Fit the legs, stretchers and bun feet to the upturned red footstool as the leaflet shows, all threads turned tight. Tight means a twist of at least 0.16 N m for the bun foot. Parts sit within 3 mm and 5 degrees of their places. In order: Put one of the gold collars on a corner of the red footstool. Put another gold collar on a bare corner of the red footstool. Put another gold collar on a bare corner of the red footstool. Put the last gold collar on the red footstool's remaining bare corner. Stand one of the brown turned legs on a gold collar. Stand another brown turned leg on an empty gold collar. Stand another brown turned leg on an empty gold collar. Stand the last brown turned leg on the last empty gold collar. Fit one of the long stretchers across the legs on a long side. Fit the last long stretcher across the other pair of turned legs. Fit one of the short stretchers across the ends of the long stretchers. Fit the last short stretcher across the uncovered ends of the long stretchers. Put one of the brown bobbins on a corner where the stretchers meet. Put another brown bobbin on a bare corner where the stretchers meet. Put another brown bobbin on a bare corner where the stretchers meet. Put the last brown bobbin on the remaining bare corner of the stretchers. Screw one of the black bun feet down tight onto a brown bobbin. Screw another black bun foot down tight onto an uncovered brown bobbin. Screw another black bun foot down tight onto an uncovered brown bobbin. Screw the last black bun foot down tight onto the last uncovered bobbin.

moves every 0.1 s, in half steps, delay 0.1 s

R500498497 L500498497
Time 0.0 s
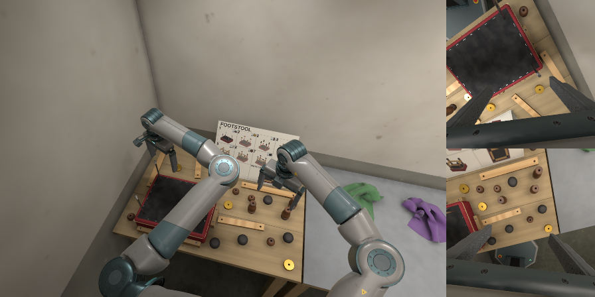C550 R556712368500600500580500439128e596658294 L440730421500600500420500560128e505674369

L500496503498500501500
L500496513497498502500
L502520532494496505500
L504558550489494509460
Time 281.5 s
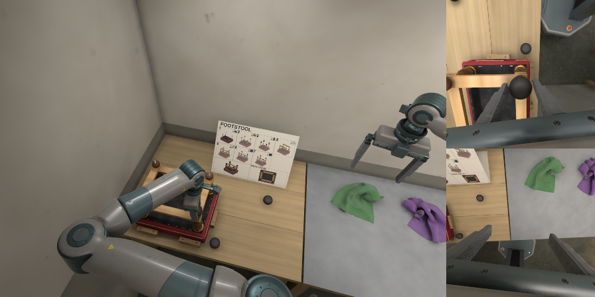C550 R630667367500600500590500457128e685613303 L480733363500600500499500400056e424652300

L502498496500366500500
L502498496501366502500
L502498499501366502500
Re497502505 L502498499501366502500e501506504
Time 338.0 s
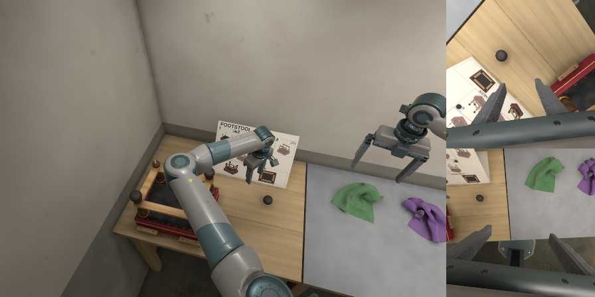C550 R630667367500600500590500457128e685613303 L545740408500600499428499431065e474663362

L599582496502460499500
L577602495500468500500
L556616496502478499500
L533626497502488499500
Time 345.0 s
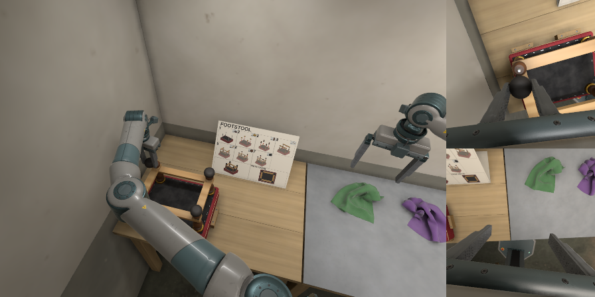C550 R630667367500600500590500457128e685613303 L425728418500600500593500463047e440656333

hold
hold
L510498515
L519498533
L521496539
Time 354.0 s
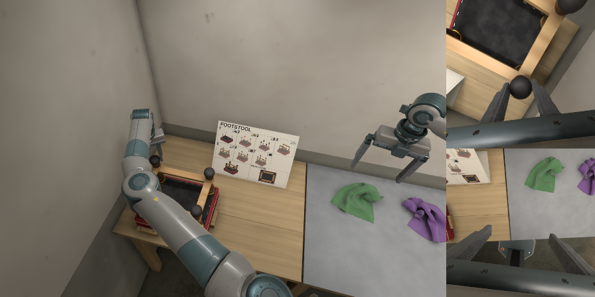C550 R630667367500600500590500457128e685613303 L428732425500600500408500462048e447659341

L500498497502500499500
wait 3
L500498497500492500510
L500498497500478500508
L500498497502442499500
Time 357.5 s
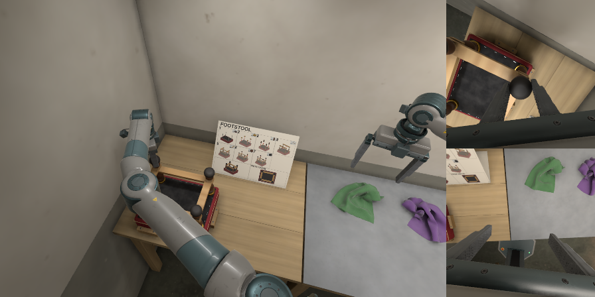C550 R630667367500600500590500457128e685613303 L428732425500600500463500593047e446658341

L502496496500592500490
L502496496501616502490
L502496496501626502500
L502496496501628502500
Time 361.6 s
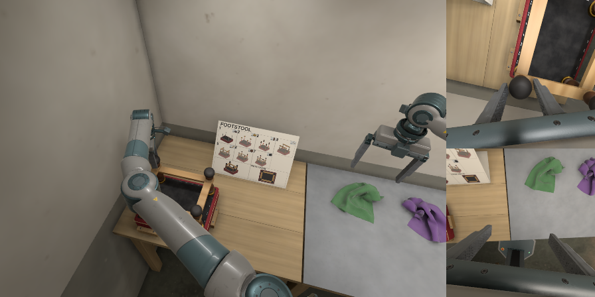C550 R630667367500600500590500457128e685613303 L428733425500600500524500403057e447658341

L502496496500370500500
L502496496500372500500
L502496496500372500500
L502498496501372502500
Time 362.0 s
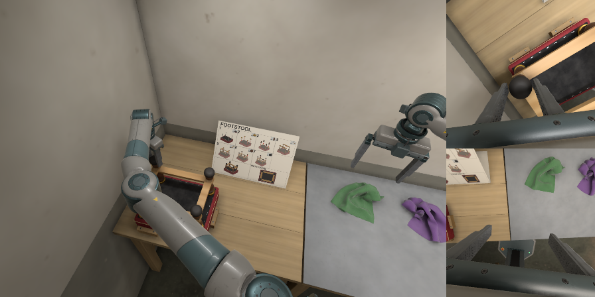C550 R630667367500600500590500457128e685613303 L428732425500600500585500447057e447659341

L502498496501370502500
L502496496501370502500
L502496496502370499500e506496511
L502496496502370499500
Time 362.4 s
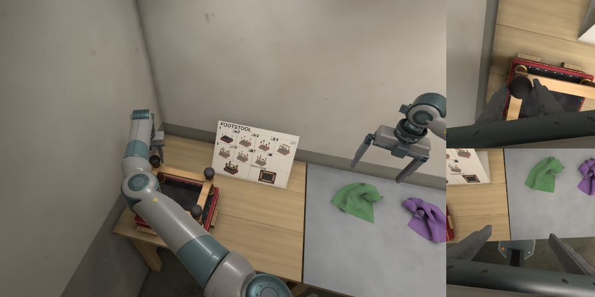C550 R630667367500600500590500457128e685613303 L428733425500600500598500521057e447659341

L502496496500370500500
L502496496500370500500
L503496498500372500500
L502498496500372500500
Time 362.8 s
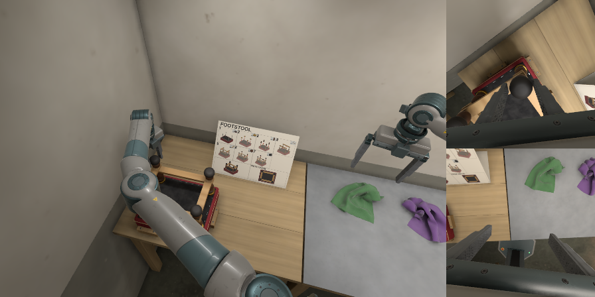C550 R630667367500600500590500457128e685613303 L428732425500600500555500583057e447658341

L502498496500372500500
L502496496500376500500
L500496497500410500500
L502496496500452500460
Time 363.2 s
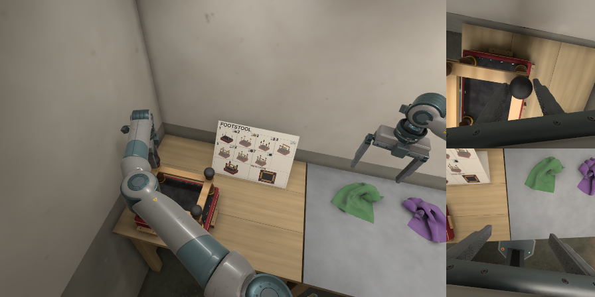C550 R630667367500600500590500457128e685613303 L428733425500600500483500599057e446659341

L502496496500490500460
L502496496500516500460
L502496496500554500490
L502496496500592500490
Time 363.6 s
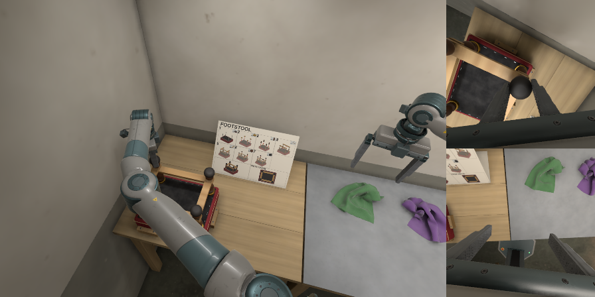C550 R630667367500600500590500457128e685613303 L428733425500600500466500594048e447659341

L502496496500616500490
L502496496501626502500
L502496496501628502500
L502496496500630500500
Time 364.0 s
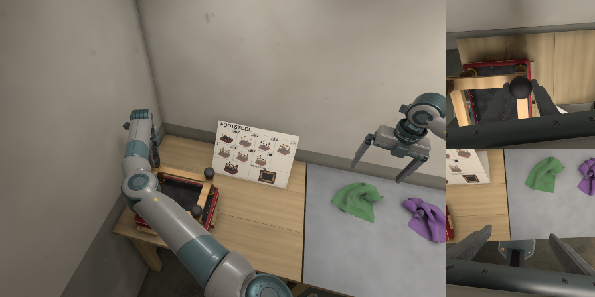C550 R630667367500600500590500457128e685613303 L428733425500600500525500597048e447659341

L502496496500630500500
L503496495500630500500e509498511
L503498495500630500500
L502498496500630500500
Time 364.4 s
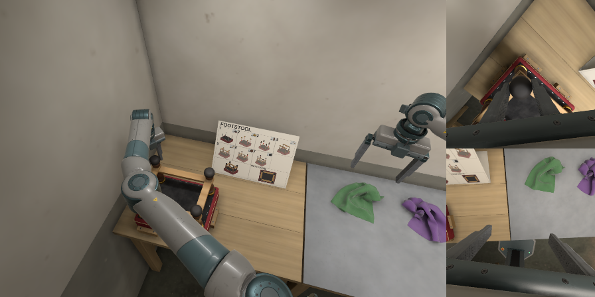C550 R630667367500600500590500457128e685613303 L428733425500600500586500551048e447659341

L501498494500630500500
L501498494500630500500
L501498494500630500500
L501498494500630500500
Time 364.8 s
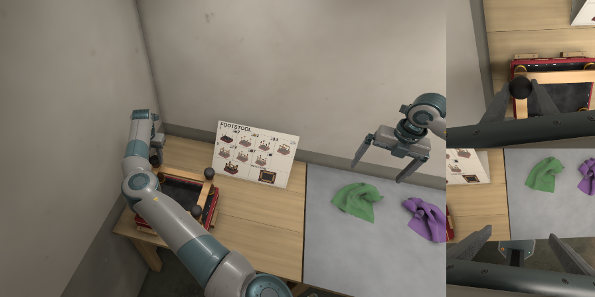C550 R630667367500600500590500457128e685613303 L428733425500600500597500477048e447659341

L501498494500628500500
L501498494500628500500
L502498496500630500500
L502498496500630500500
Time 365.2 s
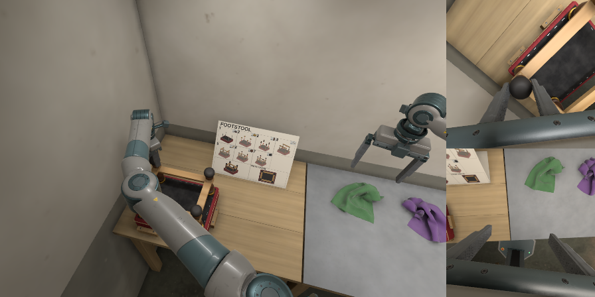C550 R630667367500600500590500457128e685613303 L428733425500600500554500416048e447659341

L502498496500630500500
L502498496500630500500e509496511
L501498494500630500500
L501498494500630500500
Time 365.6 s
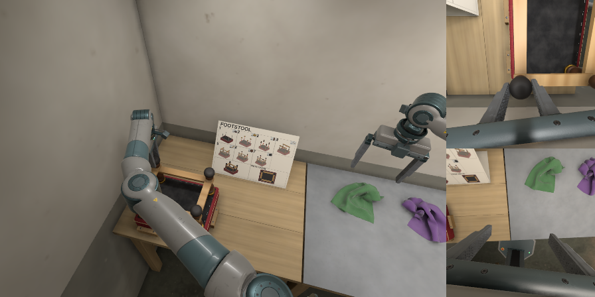C550 R630667367500600500590500457128e685613303 L429733425500600500480500402048e447659341

L502498496500632500500
L502498496500626500500
L502498496500590500500
hold
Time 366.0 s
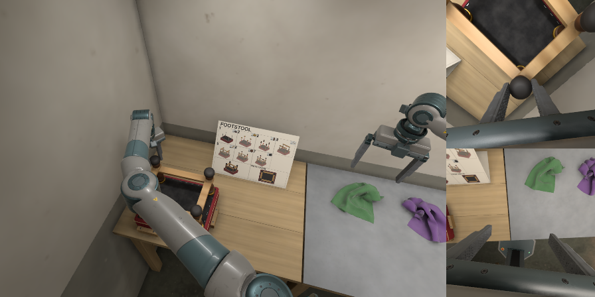C550 R630667367500600500590500457128e685613303 L428733425500600500417500444048e447658341

L502498496500516500500
hold
hold
hold
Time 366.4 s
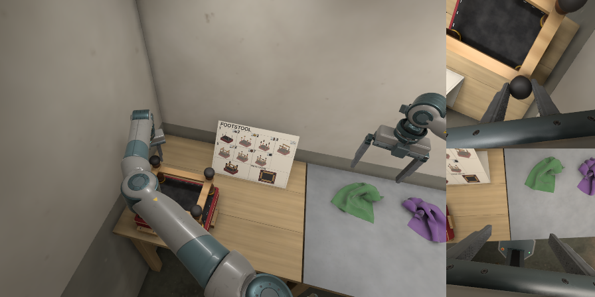C550 R630667367500600500590500457128e685613303 L428733425500600500407500462048e447659341

L502498496500492500510
L502498496500478500508
L502496496500444500500
L502496496500410500500
L502496496500384500500
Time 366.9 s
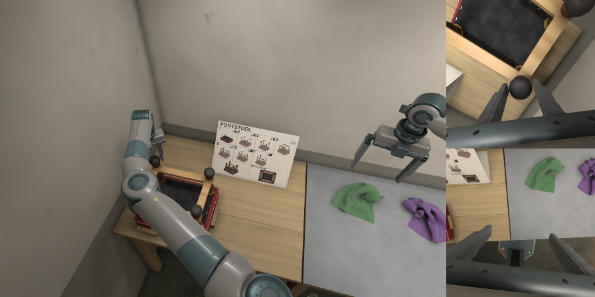C550 R630667367500600500590500457128e685613303 L428733425500600500413500450056e447659341

L502496496500374500500
L502496496500372500500
L502496496500370500500
L502496496500370500500
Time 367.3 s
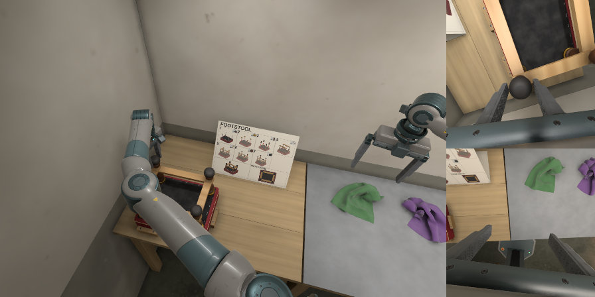C550 R630667367500600500590500457128e685613303 L428733425500600500466500406056e447659341

L502496496500370500500
L502496496501370502500
L500498497501370502500e507496505
L500498497501370502500
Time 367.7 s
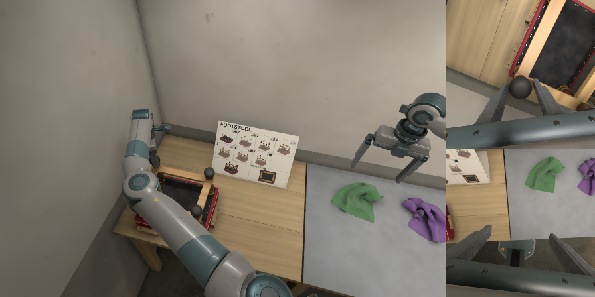C550 R630667367500600500590500457128e685613303 L429733425500600499542499409056e447659341

L502496496502372499500
L502496496502372499500
L502496496500372500500
L502496496500370500500
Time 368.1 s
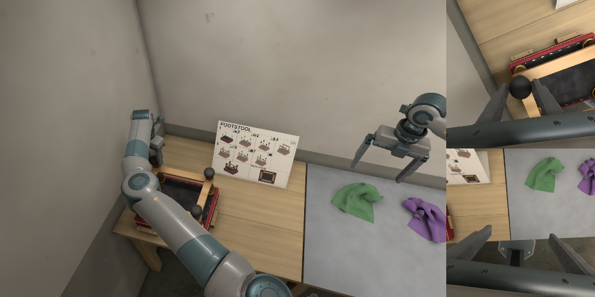C550 R630667367500600500590500457128e685613303 L428733425500600500593500464056e447658341

L502496496500370500500
L502496496500370500500
L502496496500370500500
L502498496500370500500
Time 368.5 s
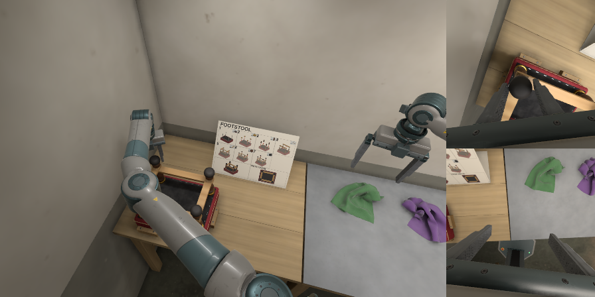C550 R630667367500600500590500457128e685613303 L428733425500600500592500539056e447659341

L502498496500370500500
L502498496500372500500
L502496496500372500500
L502496496500372500500
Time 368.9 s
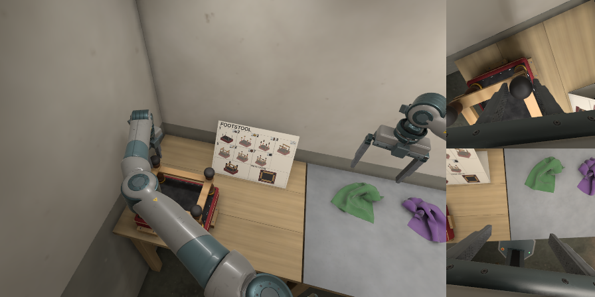C550 R630667367500600500590500457128e685613303 L428733425501600500539500592056e447659341

L502496496500376500500e507498509
L502496496500410500500
L502496496500452500460
L502496496498490501460
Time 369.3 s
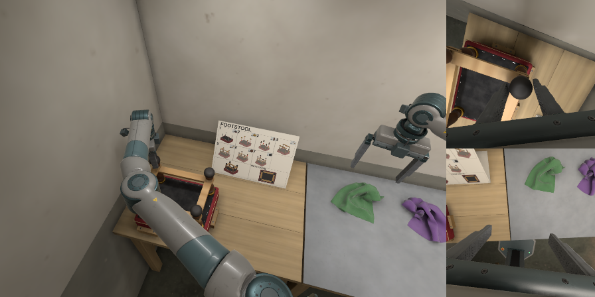C550 R630667367500600500590500457128e685613303 L428733425500600500470500595056e446659341

L502496496498516501460
L502496496500554500490
L502496496500592500490
L502496496500616500490
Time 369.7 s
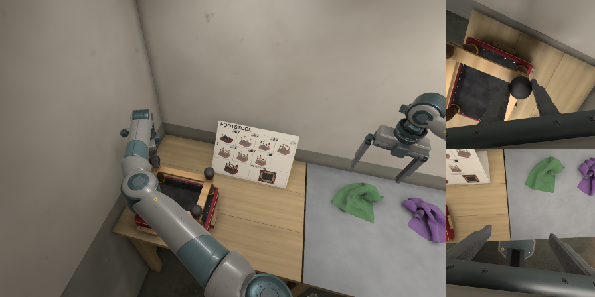C550 R630667367500600500590500457128e685613303 L428733425500600500474500597047e447659341

L502496496500626500500
L502496496500628500500
L502498496500630500500
L502498496500630500500
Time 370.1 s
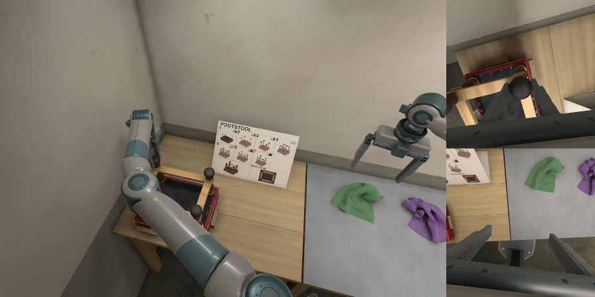C550 R630667367500600500590500457128e685613303 L428733425500600500543500590047e447659341

L502498496500630500500
L502498496500630500500
L502498496500630500500
L502498496500630500500e509496508
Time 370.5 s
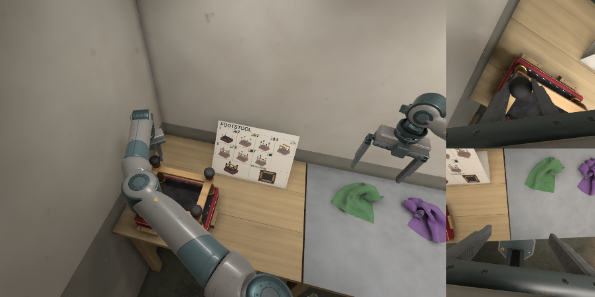C550 R630667367500600500590500457128e685613303 L428733425500600500594500534047e447659341

L502498496500630500500
L502498496500630500500
L502498496500630500500
L502498496500630500500
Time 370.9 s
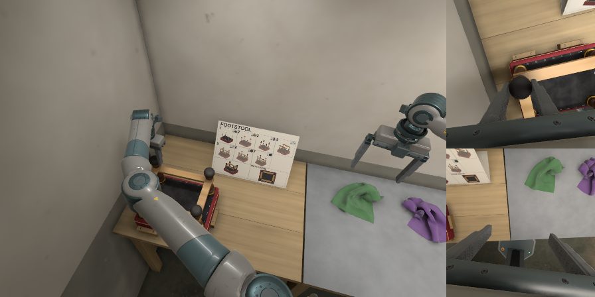C550 R630667367500600500590500457128e685613303 L428733425500600500591500459047e447658341

L502498496500628500500
L502498496500628500500
L502498496500630500500
L502498496500630500500
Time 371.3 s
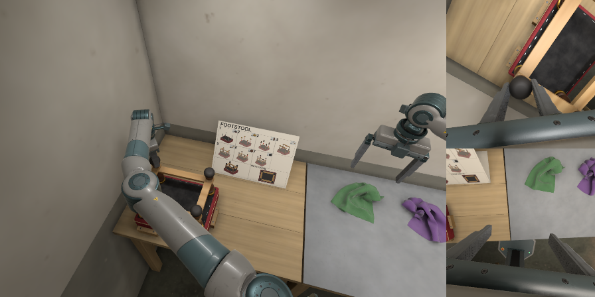C550 R630667367500600500590500457128e685613303 L428733425500600500537500407047e447659341

L502498496500630500500
L502498496500630500500
L502498496500630500500
L502498496500632500500
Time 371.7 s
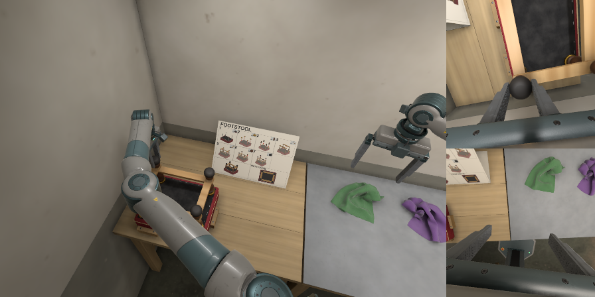C550 R630667367500600500590500457128e685613303 L428733425500600500461500408047e447659341

L502498496500626500500
L502498496500590500500
hold
L502498496500516500500
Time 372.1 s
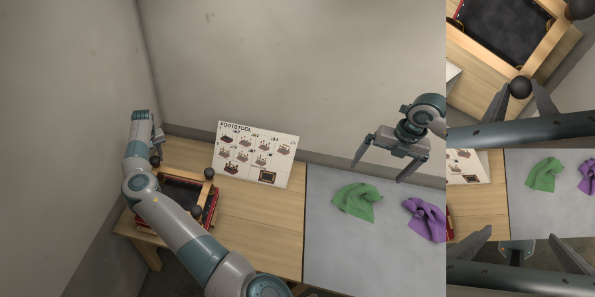C550 R630667367500600500590500457128e685613303 L428733425500600500410500456047e447659341

hold
hold
hold
L502498496500492500510
L502498496500480500509
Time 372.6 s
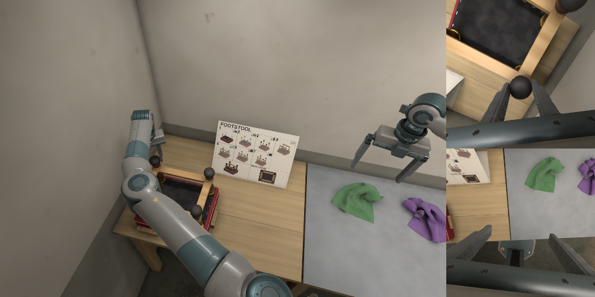C550 R630667367500600500590500457128e685613303 L428733425500600500407500462047e447659341

L502498496500444500500
L502496496500408500500e509494511
L502496496500384500500
L500494497502374499500
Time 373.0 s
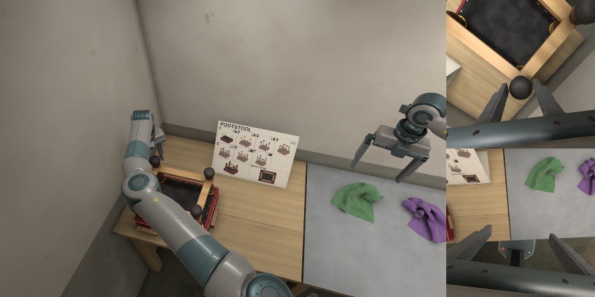C550 R630667367500600500590500457128e685613303 L428733425500600500421500438056e447659341

L500494497502372499500
L502496496500370500500
L502498496500370500500
L502498496500370500500
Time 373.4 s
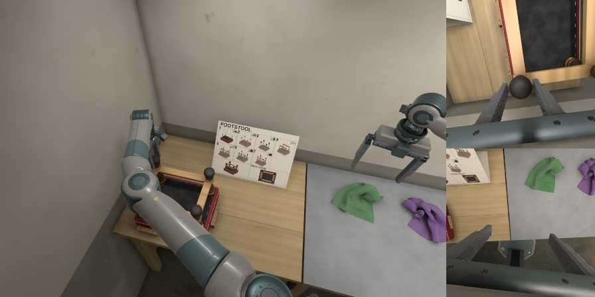C550 R630667367500600500590500457128e685613303 L428733425500600500485500401056e447658341

L502496496500370500500
L502496496500370500500
L502496496501372502500
L502496496501372502500
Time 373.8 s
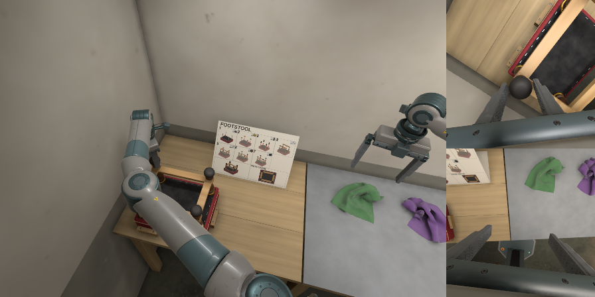C550 R630667367500600500590500457128e685613303 L428733425500600500559500419056e447659341

L502496496500370500500
L502498496500370500500
L502498496500370500500
L502498496500372500500
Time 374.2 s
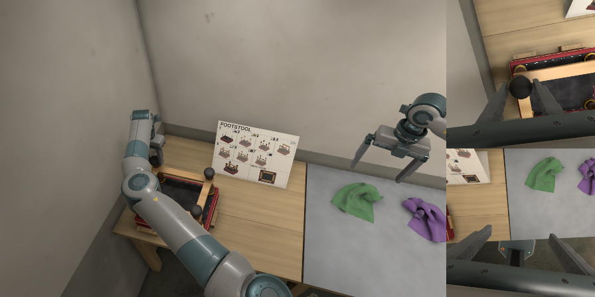C550 R630667367500600500590500457128e685613303 L428733425500600500598500483056e447659341

L502496496500372500500
L502496496500370500500e508494507
L502496496501370502500
L502496496501370502500
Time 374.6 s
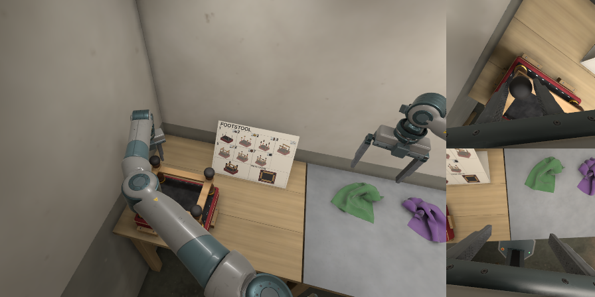C550 R630667367500600500590500457128e685613303 L428733425500600500583500556056e447659341

L502496496500370500500
L502496496500370500500
L502496496500370500500
L502496496500378500500
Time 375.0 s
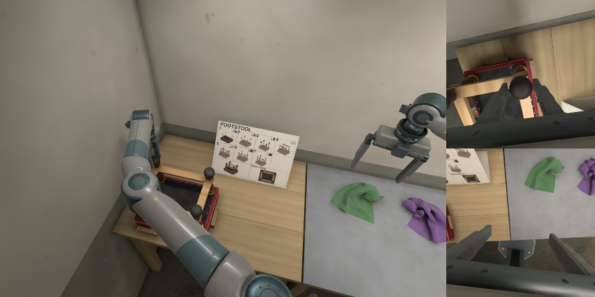C550 R630667367500600500590500457128e685613303 L428733425500600500520500598056e447658341

L502496496500412500500
L502496496500452500460
L502498496500490500460
L502498496500516500460
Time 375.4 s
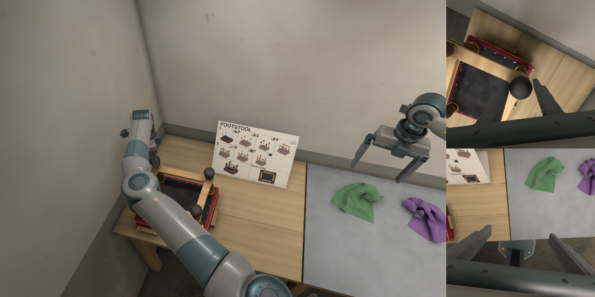C550 R630667367500600500590500457128e685613303 L428733425500600500464500593048e447658341

L502498496500558500490
L502498496500596500490
L502498496500624500490
L502498496500634500500
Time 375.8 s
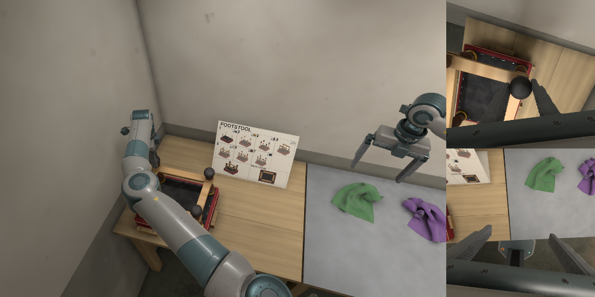C550 R630667367500600500590500457128e685613303 L428733425500600500490500600048e447659341

L502498496500638500500
L502498496500638500500
L502498496500638500500
L502498496500638500500
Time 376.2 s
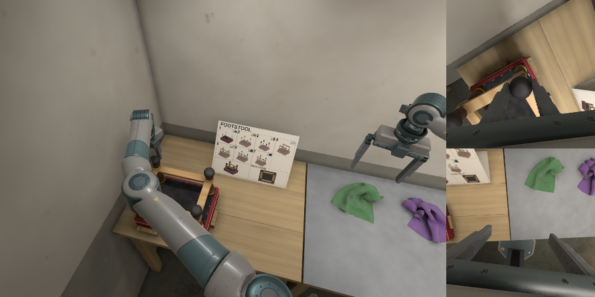C550 R630667367500600500590500457128e685613303 L428733425500600500565500576048e447659341

L502498496500638500500
L502498496500638500500
L502498496500638500500e508498507
L502498496500638500500
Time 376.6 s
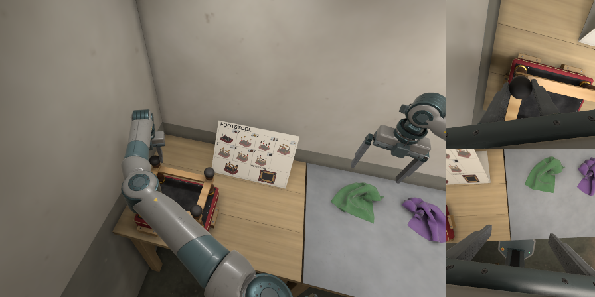C550 R630667367500600500590500457128e685613303 L428733425500600500600500504048e447659341

L502498496500638500500
L502498496500638500500
L502498496500638500500
L502498496500638500500
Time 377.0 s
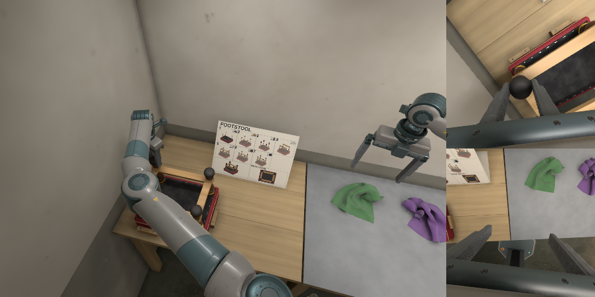C550 R630667367500600500590500457128e685613303 L428733425500600500571500430048e447659341

L502498496500638500500
L502498496500638500500
L502498496500638500500
L502498496500630500500
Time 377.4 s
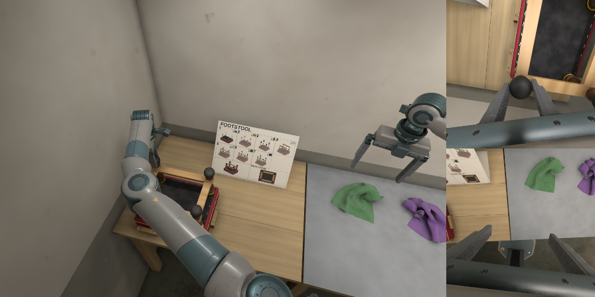C550 R630667367500600500590500457128e685613303 L428733425500600500497500400048e447659341

L502498496500594500500
L502498496500554500500
hold
hold
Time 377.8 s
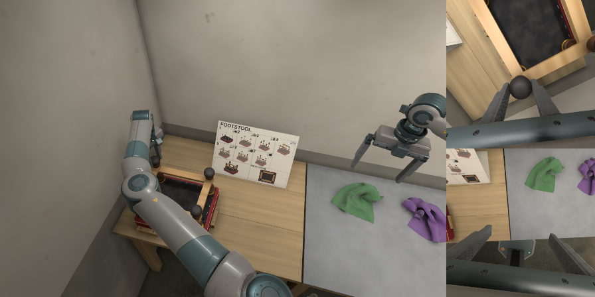C550 R630667367500600500590500457128e685613303 L428733425500600500442500419048e447659341

hold
hold
L502498496500504500515
hold
hold
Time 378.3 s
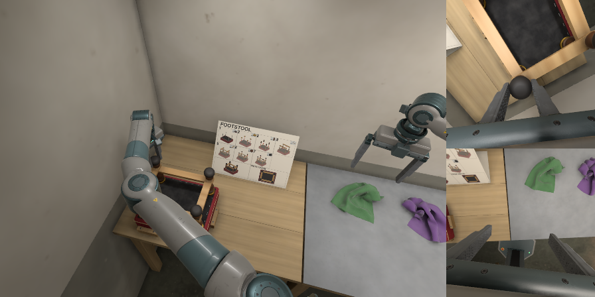C550 R630667367500600500590500457128e685613303 L428733425500600500440500420055e447659341

hold
L501486494
L501468494
L502440493
